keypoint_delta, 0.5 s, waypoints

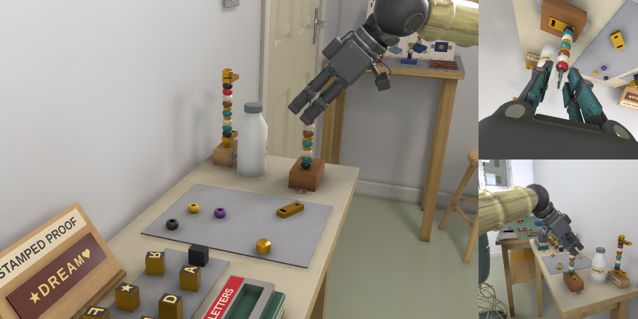R 129 245 905, -61 77 17, -28 -1 -96, 30. Camera 399, 1 36 93, 100 -2 0

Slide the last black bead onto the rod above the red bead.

R547492472501500500501500500
